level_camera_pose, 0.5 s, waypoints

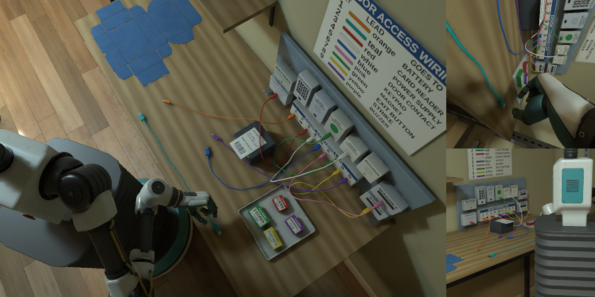R -100 1150 190, 42 65 -64, 84 0 55, 13, tips 15 27 124, 15 66 125, 6 43 75, -10 40 66, -21 39 60. Base. Camera 1216, -4 93 36, 100 5 0
R475788297542565436584500555013t500500500i500500500m500500500r500500500l500500500 B500500500

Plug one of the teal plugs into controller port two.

R475787297542565436584500555013i500501500m500500499 B471472523
